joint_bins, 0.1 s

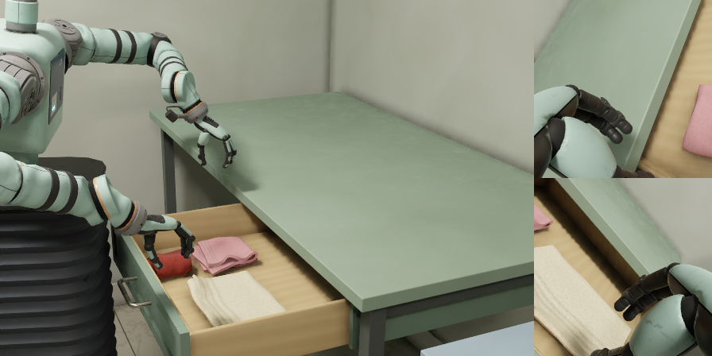R joints -17 86 -17 136 13 -28 72, 341 -307 832, 21 10 -97, 90 38 24, 41, tips 13 13 105, 17 66 105, 4 66 105. L joints 71 58 -74 126 67 -87 104, 443 115 882, -7 0 -100, -98 21 6, 40, tips 12 -13 104, 18 -65 105, 3 -65 105. Torso joints 234. Base. Camera 383 -1599 1445, 10 94 -33, 99 -11 0

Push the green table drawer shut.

108 115 140 131 110 136 125 129 128 128 128 128 128 128 128 128 128 125 146 129 132 123 147 111 128 128 128 128 128 128 128 128 128 128 128 128 128 128
